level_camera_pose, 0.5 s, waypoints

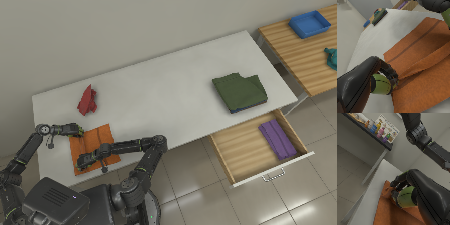R -529 1235 226, -37 92 -14, -87 -40 -28, 0, tips 14 52 118, 24 61 126, 3 61 127, -12 54 122, -27 54 109. L -595 1236 429, 11 99 3, -94 12 -32, 0, tips 19 -48 121, 21 -61 127, 5 -55 125, -12 -51 122, -28 -53 110. Base. Camera 2066, -2 90 43, 100 2 0
R368809306463592486413460472000t500500500i500500500m500500500r500500500l500500500 L351809357511599503406512468000t500500500i500500500m500500500r500500500l500500500 B500500500

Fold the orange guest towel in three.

R368809306463592486412461472000t506523485i495476489m502486493r499499500 L351809357510599503406511468000t502471481i498528488m500510495
